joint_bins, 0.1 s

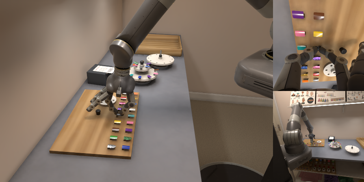R joints -57 51 -16 96 14 36 -25, 487 422 51, 7 6 -100, 73 68 9, 3, tips 0 -15 176, 30 119 162, 0 11 178, -30 119 162. Torso joints 777. Base. Camera -113 880 580, 63 -59 -50, -67 -74 2

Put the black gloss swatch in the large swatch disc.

129 123 127 131 125 131 126 1 128 128 128 128 126 130 128 128 128 128 126 130 128 128 128 128
